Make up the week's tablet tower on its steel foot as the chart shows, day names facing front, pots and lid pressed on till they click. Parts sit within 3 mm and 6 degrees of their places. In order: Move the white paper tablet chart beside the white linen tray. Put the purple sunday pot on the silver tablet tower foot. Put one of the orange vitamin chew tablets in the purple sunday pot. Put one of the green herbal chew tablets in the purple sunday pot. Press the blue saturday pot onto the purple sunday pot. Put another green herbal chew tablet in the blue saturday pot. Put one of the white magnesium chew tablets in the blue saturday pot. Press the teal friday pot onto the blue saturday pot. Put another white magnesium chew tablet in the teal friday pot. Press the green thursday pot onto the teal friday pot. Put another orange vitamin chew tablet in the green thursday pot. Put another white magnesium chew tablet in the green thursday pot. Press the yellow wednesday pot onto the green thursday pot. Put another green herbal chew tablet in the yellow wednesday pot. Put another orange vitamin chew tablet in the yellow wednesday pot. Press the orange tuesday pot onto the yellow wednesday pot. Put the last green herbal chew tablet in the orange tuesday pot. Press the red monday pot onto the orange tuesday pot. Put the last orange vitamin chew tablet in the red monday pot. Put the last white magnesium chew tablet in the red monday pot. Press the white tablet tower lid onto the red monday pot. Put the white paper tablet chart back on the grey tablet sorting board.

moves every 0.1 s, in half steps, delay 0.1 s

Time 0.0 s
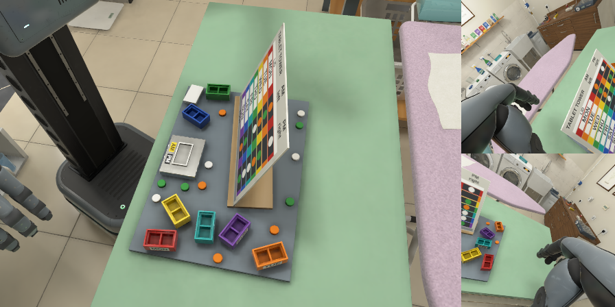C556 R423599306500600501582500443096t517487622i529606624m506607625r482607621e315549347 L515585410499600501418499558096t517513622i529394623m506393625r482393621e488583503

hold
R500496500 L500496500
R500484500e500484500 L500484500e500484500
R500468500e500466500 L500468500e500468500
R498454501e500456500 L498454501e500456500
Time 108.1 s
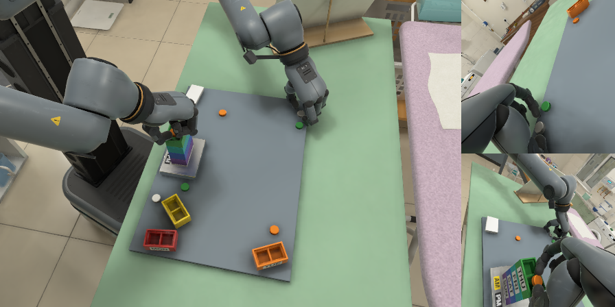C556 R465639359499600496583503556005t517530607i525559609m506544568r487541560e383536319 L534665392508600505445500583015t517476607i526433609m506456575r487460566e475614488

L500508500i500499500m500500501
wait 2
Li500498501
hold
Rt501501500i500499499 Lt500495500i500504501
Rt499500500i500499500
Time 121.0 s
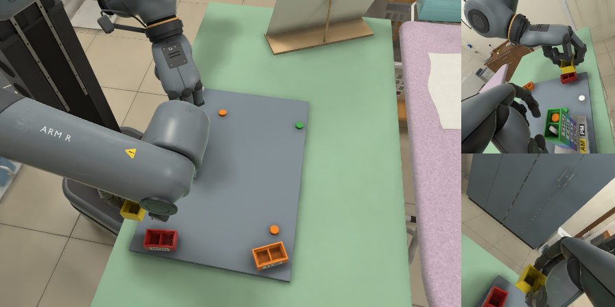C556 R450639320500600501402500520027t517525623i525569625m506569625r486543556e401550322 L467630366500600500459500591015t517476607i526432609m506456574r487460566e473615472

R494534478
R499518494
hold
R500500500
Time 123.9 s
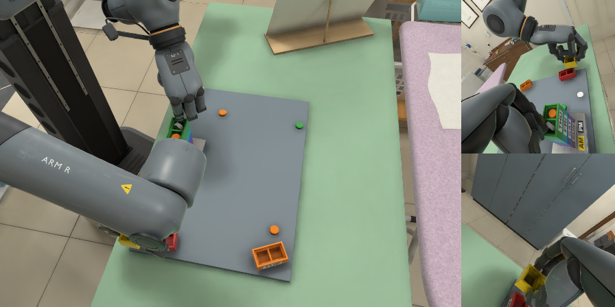C556 R449646314500600500402500519027t518524624i525569625m506568624r486543556e402554322 L468635367500600500459500591000t524456581i523453623m506456575r487459567e472616474

L495500496i500502499
L495502496i500499500
Rt503538484 L497502495
L497502495i500498501
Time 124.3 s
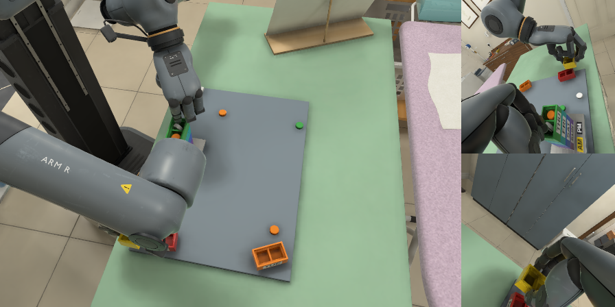C556 R449646314500600500402500519027t518524624i525569625m506568624r486543556e402554322 L467635366500600500459500591000t524457581i523454623m506456575r487459567e472616473

L495502496
L495504496
L498506497
L498506497i500497501
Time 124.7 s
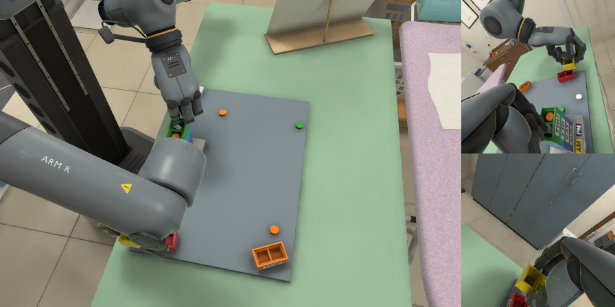C556 R449646314500600500402500519027t517525623i525569625m506568625r486543556e402554322 L466635365500600500459500591000t524457581i523455623m506456575r487459567e471617472

L496508498
L496510498i500496502
L498512497i500495502
hold
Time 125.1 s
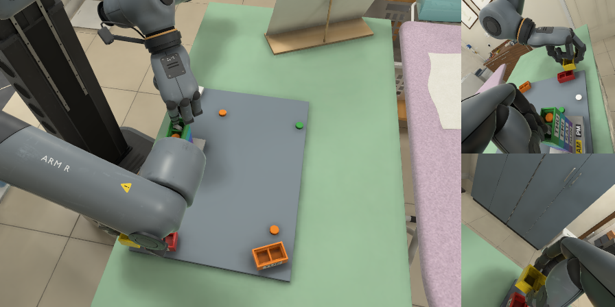C556 R449646314500600500402500519027t517525623i525569625m506568625r486543556e402554322 L466635365500600500459500591000t524457581i523455623m506456575r487459567e471617472

L500512500i500495502
Li501494502
L501508502i501493503
L503498501
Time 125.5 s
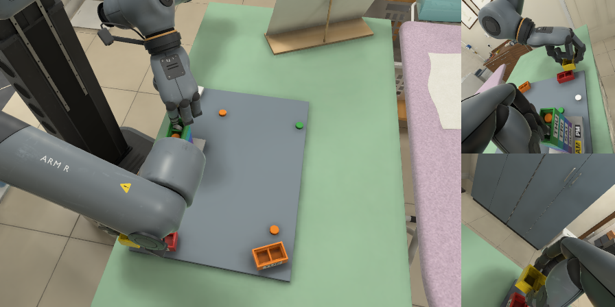C556 R449646314500600500402500519027t517525623i525569625m506568625r486543556e402554322 L466636365500600500459500591000t524457581i523456622m506456575r487459567e471617472

L503482501i500496502
L501472502i500497501
L500470500i500501500
L500480500i500501500
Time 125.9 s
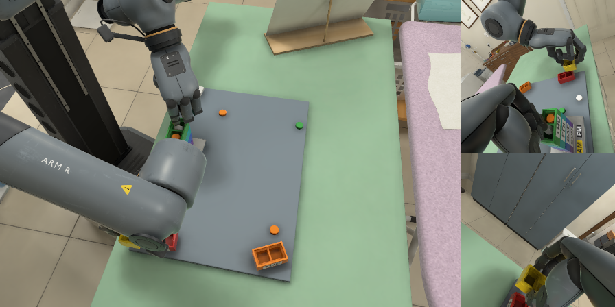C556 R449646314500600500402500519027t517525623i525569625m506568625r486543556e402554322 L466633365500600500459500591000t524456581i524451624m506456575r487459567e472616471

Li500501499
hold
hold
L498510492
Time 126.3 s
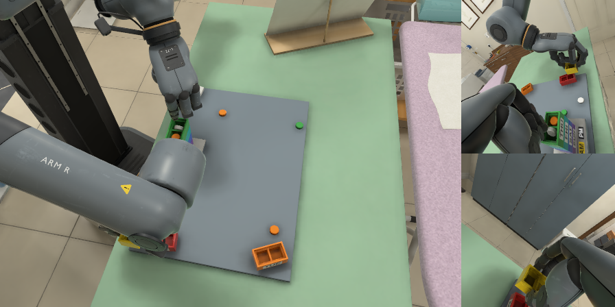C556 R449646314500600500402500519027t517525623i525569625m506568625r486543556e402554322 L466630365500600500459500591000t524457581i523453624m506456575r487459567e472616470

L496518486
L498520489e501498497
L500516496
L502514499
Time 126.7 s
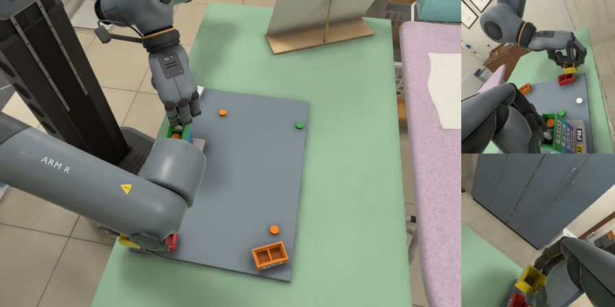C556 R449646314500600500402500519027t517525623i525569625m506568625r486543556e402554322 L466634363500600500459500591000t524457581i523453624m506456575r487459567e472616469

L501510502
L500508500
L499506498i500499501
L497504495
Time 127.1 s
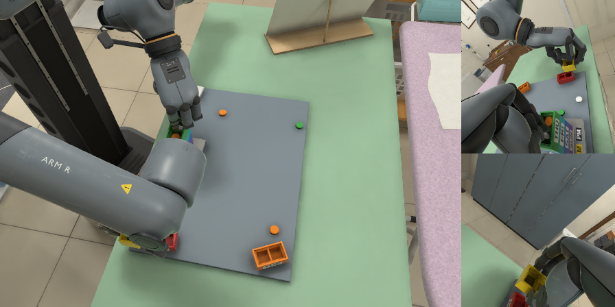C556 R449646314500600500402500519027t517525623i525569625m506568625r486543556e402554322 L466636363500600500459500591000t524457581i523453624m506456575r487459567e472616470

L498504492i500499500
L499504491
L499502491i500498501
L499498494i500497501
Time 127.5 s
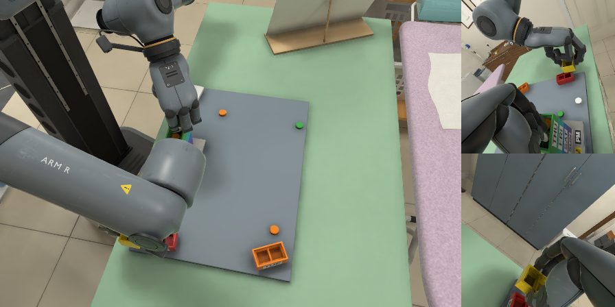C556 R449646314500600500402500519027t517525623i525569625m506568625r486543556e402554322 L466637361500600500459500591000t524456581i524453624m506456575r487459567e471616469

L499494498i500502500
L500486504i500503499
L502480511
L504474519
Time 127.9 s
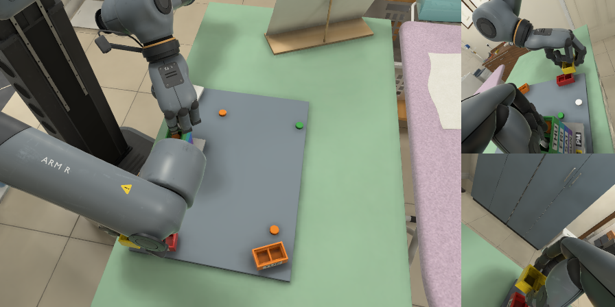C556 R449646314500600500402500519027t517525623i525569625m506568625r486543556e402554322 L466635361500600500459500591000t524456581i523453624m506456575r487459567e472615468

L503474521
L502484515
hold
hold
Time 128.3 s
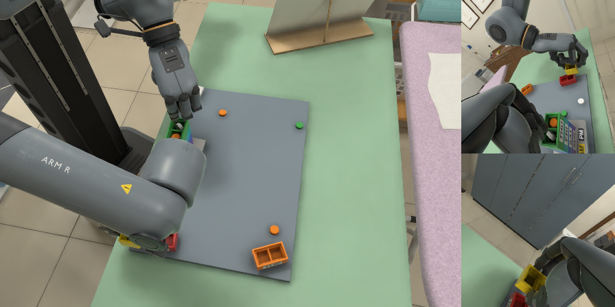C556 R449646314500600500402500519027t517525623i525569625m506568625r486543556e402554322 L466631365500600500459500591000t524456581i524452624m506456575r487459567e473615470

hold
hold
L495508499
L491518496
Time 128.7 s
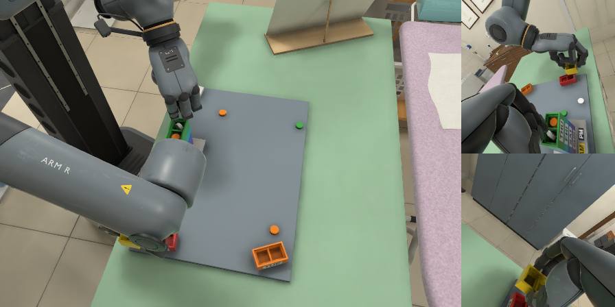C556 R449646314500600500402500519027t517525623i525569625m506568625r486543556e402554322 L466631364500600500459500591000t524456581i524452624m506456575r487459567e473615470

L494520497
L497514499
L500510500
Rt506537485 L501508502
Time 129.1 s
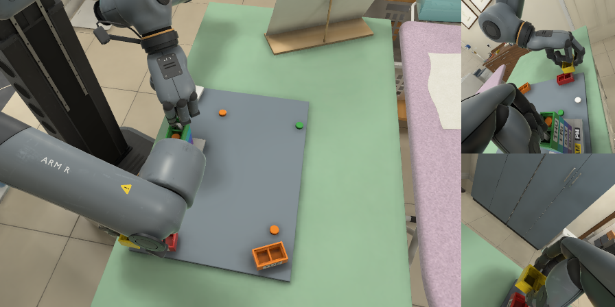C556 R449646314500600500402500519027t517525623i525569625m506568625r486543556e402554322 L465634364500600500459500591000t524456581i524452624m506456575r487459567e472616470

L504504507
L504500511
L505498513
L507498512
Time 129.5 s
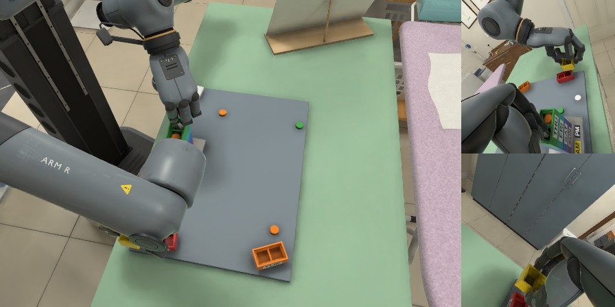C556 R449646314500600500402500519027t518524624i525569625m506568624r486543556e402554322 L466635365500600500459500591000t524456581i524452624m506456575r487459567e471616472

L508502509
L509508507
L507506500
L506502494
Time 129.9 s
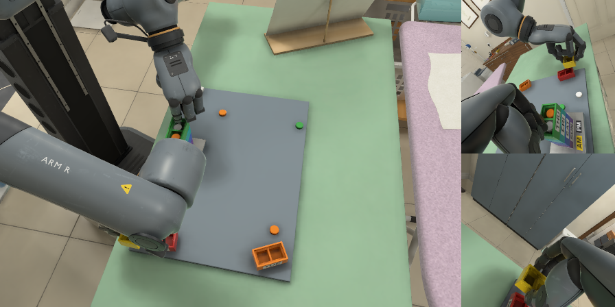C556 R449646314500600500402500519027t518524624i525569625m506568624r486543556e402554322 L467636367500600500459500591000t524456581i524452624m506456575r487459567e472617474

L504498491
L501498490
L499502494
L497506499
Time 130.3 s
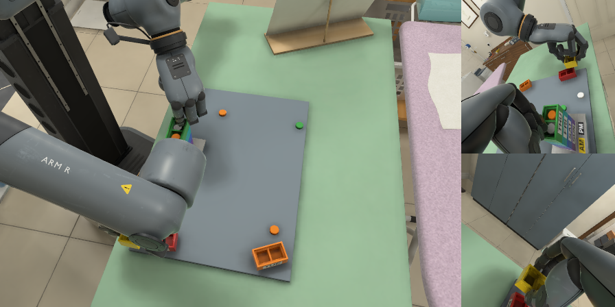C556 R449646314500600500402500519027t518524624i525569625m506568624r486543556e402554322 L468636365500600500459500591000t524456581i524452624m506456575r487459567e472616473

Rt504538485 L495506503
hold
L497496502
L497488499
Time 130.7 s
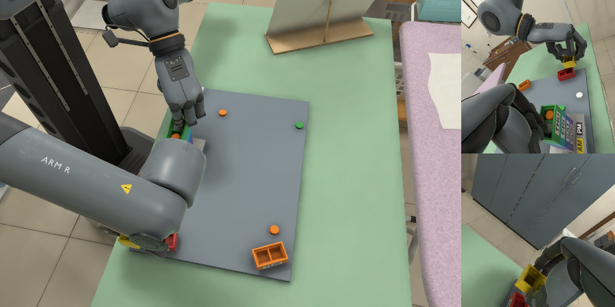C556 R449646314500600500402500519027t517524624i525569625m506568624r486543556e402554322 L468637365500600500459500591000t524456581i524452624m506456575r487459567e471617473

L496480498
L495476496
L495476496
L495480496
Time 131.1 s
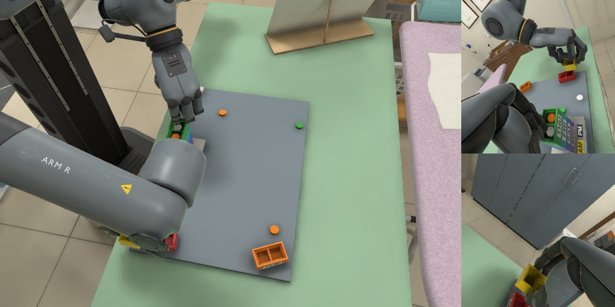C556 R449646314500600500402500519027t517524624i525569625m506568624r486543556e402554322 L467633365500600500459500591000t524456581i524452624m506456575r487459567e472616471

L496488498
hold
hold
hold
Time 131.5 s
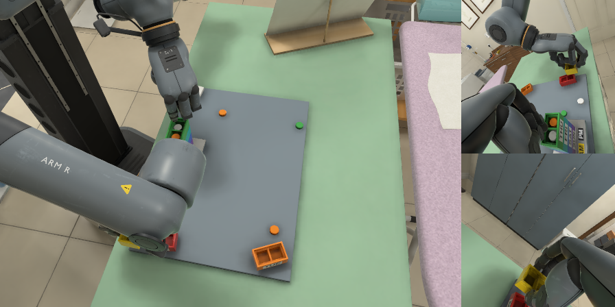C556 R449646314500600500402500519027t517524624i525569625m506568624r486543556e402554322 L466631364500600500459500591000t524456581i524452624m506456575r487459567e472615470

Lt499499502i500498501
Lt499501516i502483504
Lt496519537i503465504
Lt494547539i504456501
Lt495551524i504458496
Lt498538505
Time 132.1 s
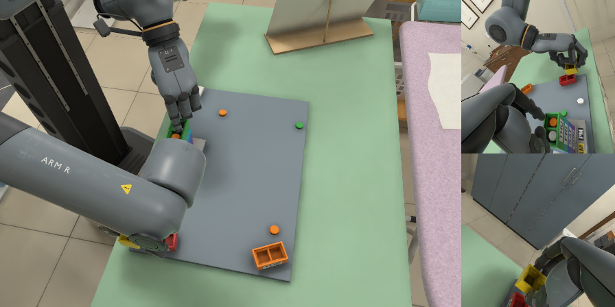C556 R449646314500600500402500519027t517524624i525569625m506568624r486543556e402554322 L466631364500600500459500591019t520474618i526422629m506456575r487459567e472615470

Lt499517497
hold
hold
hold
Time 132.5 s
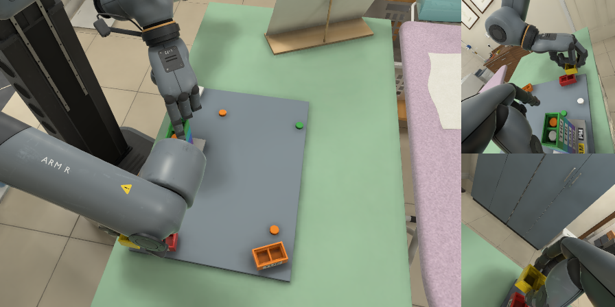C556 R449646314500600500402500519027t517524624i525569625m506568624r486543556e402554322 L466631364500600500459500591068t517512622i529397625m506456575r487459567e472615470

Rt503538485 Lt500501500
R501488506 L504496507t500487502i500505501
R504468514 L511490514502500496500t500483500i499510501
R510452536 L521496532503498494500t500483496i499510500
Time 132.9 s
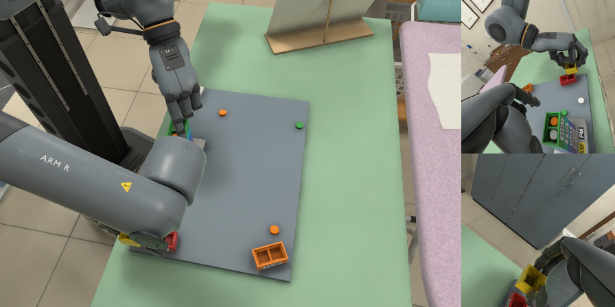C556 R449645315500600500402500519027t516524624i525568624m506568625r486543556e401554322 L467630365501600501459500591060t517506623i528401626m506456575r487459567e472615470

R518444566 L535514551503496494500t500487489i499507499e511498554
R524446588 L546532566501496495500t500488486i499507493
R529456601500498500500 L551542570501496495500t500490489i499510487
R530466606 L551552567503496494500t500490495i499511485
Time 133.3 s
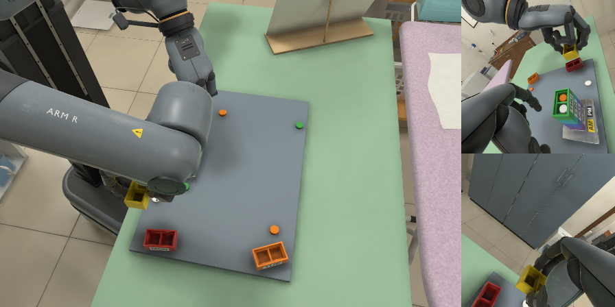C556 R453633329500600499402501519027t515524623i525568624m506568625r486543556e402547323 L475634377505600502457500590034t517486611i527415622m506456575r487459567e474615480

R529472604e535486524 L546558563503496494500t500491498i499510490
R528478602503498501500t506538485i499481494e540490528 L541562557502496496500t500495500i499510496
R527484605e544496532 L537566550502494499500i499508499
R524492592 L531560540
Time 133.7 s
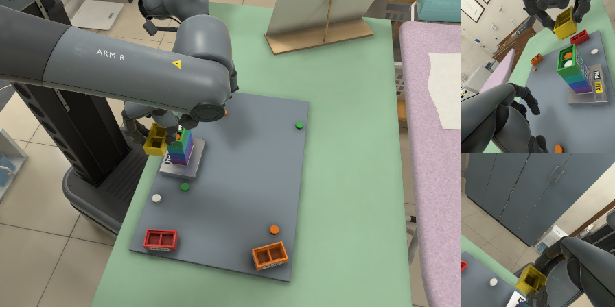C556 R459628352500600500401500517027t516524624i525568624m506568625r486543556e409544328 L485647390508600504454500589018t517477608i526429609m506456575r487460567e471615497

R519498568 L519548524
R511502538 L508530509t500499500
R503502512 L500512500t500499499i499504499r500500499
Li500501500r500501500
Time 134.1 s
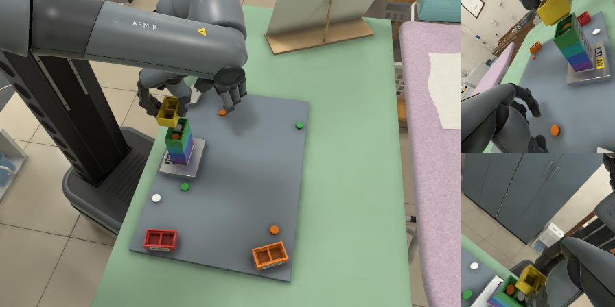C556 R463627365500600500401500517027t516524624i525568624m506568625r486543556e416545333 L489656395508600505453500588015t517476608i526432609m506456575r487460567e468616504

Li500499500
hold
R502502496
R506506487501498502500 L500500500r500499500
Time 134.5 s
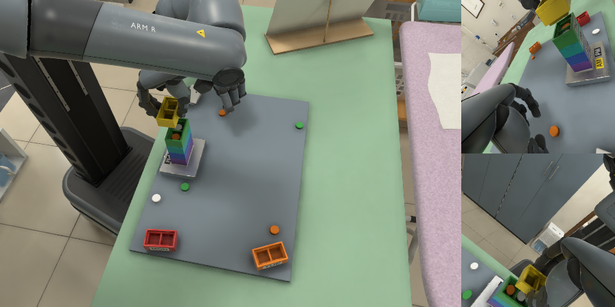C556 R463627365500600500401500517027t516524624i525568625m506568625r486543556e416545333 L488656394508600505453500588015t517476607i526432609m506456575r487460567e468616504

R508514482
R507518484
R505520492
R503516498
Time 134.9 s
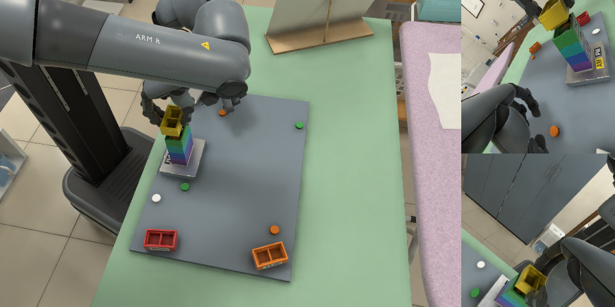C556 R464631361499600501401499516027t516524624i525568625m506568625r486543556e417547334 L488656394508600505453500588015t517476607i526432609m506456575r487459567e468616504

R502514499
R500514500
R498516501t507538485
R499520498
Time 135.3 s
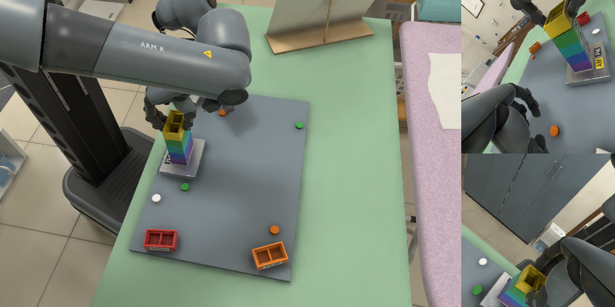C556 R465634362499600501401499516027t516524624i525568624m506568624r486543556e418549334 L488656394508600505453500588015t517476607i526432609m506456575r487459567e468616504

R499526498500498500500
R499530498t505538485i498480494
R501530497
hold
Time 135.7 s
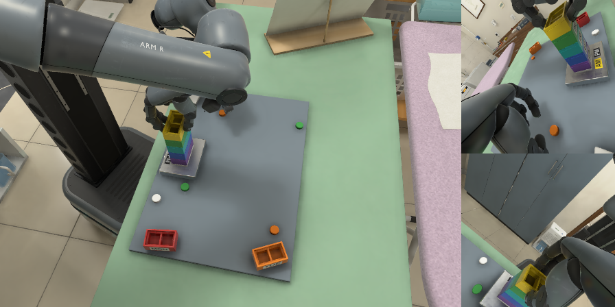C556 R465634362500600500401500515027t517524624i525568624m506568624r486543556e418550334 L488656395509600504453500588015t517476607i526432609m506456575r487459567e468616504

hold
R499516498500500500500
R500506500
R501500502
R500496500
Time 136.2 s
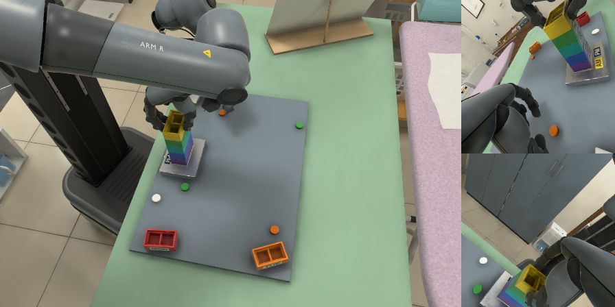C556 R465634362500600500401500515027t517524624i525568625m506568624r486543556e418550334 L488656394508600505453500588015t517476607i526432609m506456575r487459567e468616504

R498496501
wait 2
R500498500t503530490i499485496m500486495
R500500500t501510498i500495499m500495499
Rt500499500i500501500m500501500
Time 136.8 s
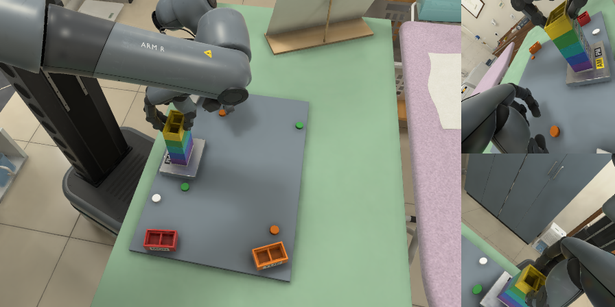C556 R465634362500600500401500515028t517524624i525569625m506568625r486543556e418550334 L488656394508600505453500588015t517476607i526432609m506456575r487459567e468616504

Rt500499500i500501500
Rt500499500i500502500m500502500
Rt500499500i500502500m500502500
R500492500t500495500i501505500m500505500r500499502
R500484500502498499500t500490500i501510500m500510500r500499505
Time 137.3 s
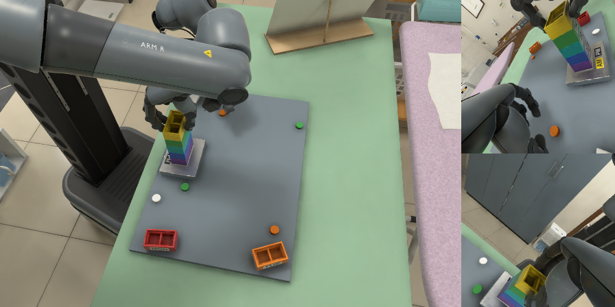C556 R465634362500600501401500515033t517521624i526571625m506571625r486543556e418550334 L488656394508600505453500588015t517476607i526432609m506456575r487459567e468616504

R500474500502492499500t500493500i501507500m500507500r500498506
R499468498503482501500r500498506
R499468498503464501500r500499505
R499472498502450499500t500501500
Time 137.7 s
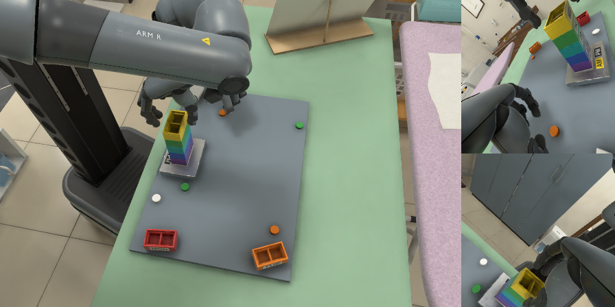C556 R465629362500600502400500509049t516513624i527580625m506579625r487540563e417547334 L488656394508600505453500588015t517476607i526432609m506456575r487459567e468616504

R502472499500442500500r500500502
R501474497501442502500
R501474497501442502500r500500501e500466512
R500474496500442500500e496464509
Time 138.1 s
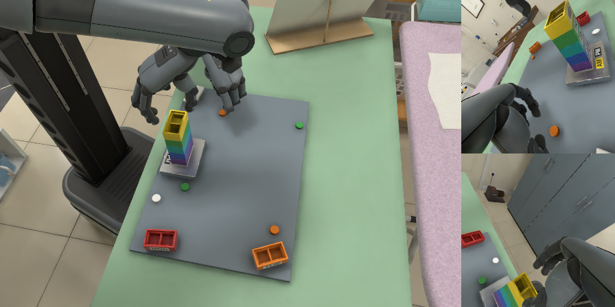C556 R465623361499600504405500468049t517514624i527580625m506579625r487540566e418541336 L488656394508600505453500588015t517476607i526432609m506456575r487459567e468616504

R500476496500442500500e492466507
R500476493501442502500
R502476492501442502500
R501476490501442502500
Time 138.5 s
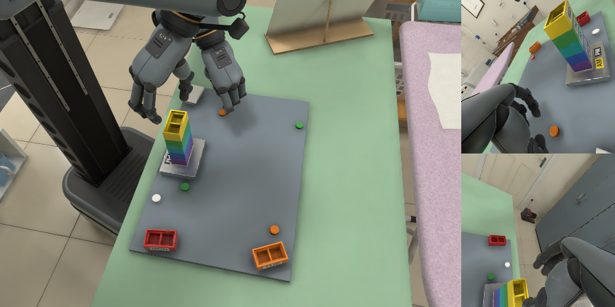C556 R465617360496600504428500431049t517514624i527580625m506579625r487540567e416534337 L488656394508600505453500588015t517476607i526432609m506456575r487459567e468616504

R502478487499442503500
R502480483498442501500
R501486481500442500500
R501494478501442502500
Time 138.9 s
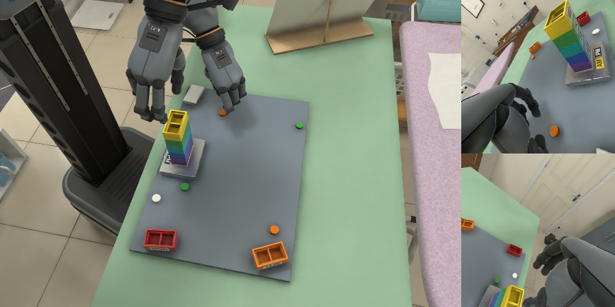C556 R465613357493600502465500406049t517514624i527580625m506579625r487540567e411528336 L488656394508600505453500588015t517476607i526432609m506456575r487459567e468616504

R503502477499442503500
R501510478499442503500e465486484
R501516481498442501500
R502518483498442501500
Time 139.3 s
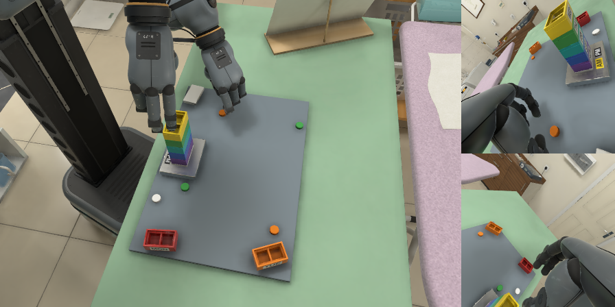C556 R466613352491600500508500400049t517514624i527580625m506579625r487540567e403525332 L488656394508600505453500588015t517476607i526432609m506456575r487459567e468616504

R501520486498442501500
R499520487499442498500
R500520488499442498500
R500522488500442500500
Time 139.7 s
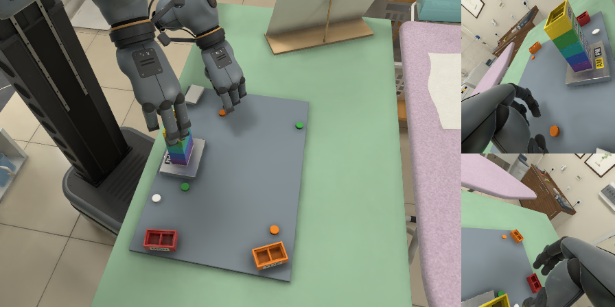C556 R466617349492600495551500414049t517514624i527580625m506579625r487540567e394525327 L488656394508600505453500588015t517476607i526432609m506456575r487459567e468616504

R499524491500442500500
R499524491499444498500e453508483
R498524489499444498500e455508487
R499528491502446499500e462512487
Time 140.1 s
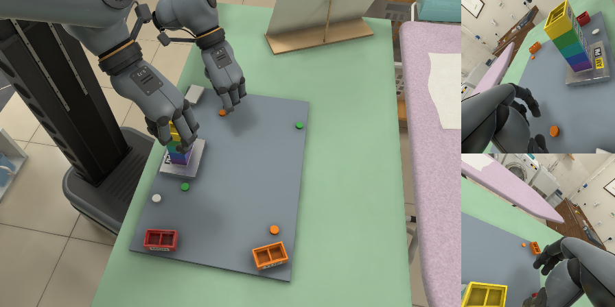C556 R466623346494599491583500444049t517514624i527580625m506579625r487540567e384527323 L488656394508600505453500588015t517476607i526432609m506456575r487459567e468616504

R502552487502460499500
R502578483500478500500
R502596483
R502598487
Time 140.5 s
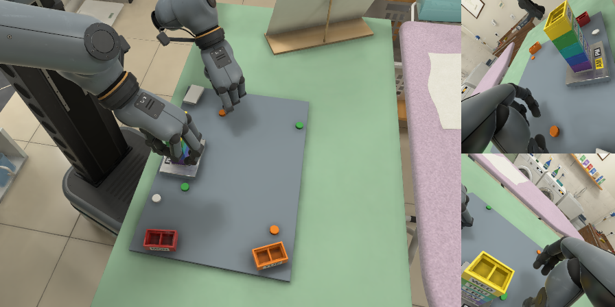C556 R466634344497599490596500471048t517514624i527580625m506579625r487540567e382532320 L488656394509600505453500588015t517476607i526432609m506456575r487459567e468616504

R501580495
R499554498
R498526501
hold
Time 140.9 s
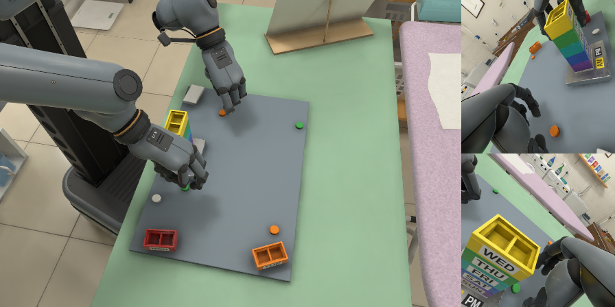C556 R466651342497600491596500472048t517514624i527580625m506579625r487540567e389541319 L489656394508600505453500588015t517476607i526432609m506456575r487459567e468616504

hold
hold
Rt500497500i500504500m500496498
Rt500489500i501512501m500480488
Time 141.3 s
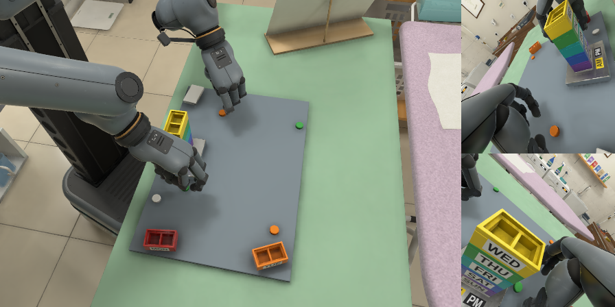C556 R466652342497600491596500471049t517514624i527580625m506579625r487540567e389542319 L488656394508600505453500588015t517476607i526432609m506456575r487459567e468616504

Rt500480499i502520500m500468469
Rt501477498i502519499m500473460
Ri501513498m500486469
Rt500492498
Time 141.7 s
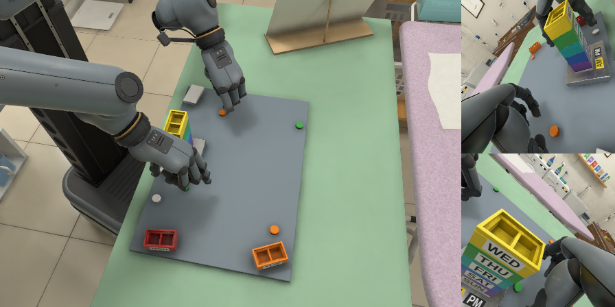C556 R466652342497600491596500471065t517492623i529602625m506546587r487540567e389542319 L488656394508600505453500588015t517476607i526432609m506456575r487459567e468616504

Rm500498493
Rm500500495
hold
Rt500512502i500495501
